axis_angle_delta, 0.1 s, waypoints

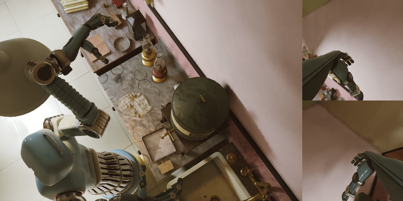R 430 -169 935, 59 81 5, 81 -59 -2, 108, tips 16 23 126, 25 155 127, 7 155 127, -11 156 122, -28 156 103. L 394 293 1103, 69 -24 -68, -47 -86 -18, 108, tips 16 -23 126, 25 -155 127, 6 -155 127, -11 -156 122, -28 -156 103. Camera 441 -186 1851, 4 30 -95, 96 -29 -5

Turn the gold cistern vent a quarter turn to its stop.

right position: 5.2 0.8 -1.3; rotation: -0.70 0.16 0.69 9.5
left position: 0.0 0.0 0.0
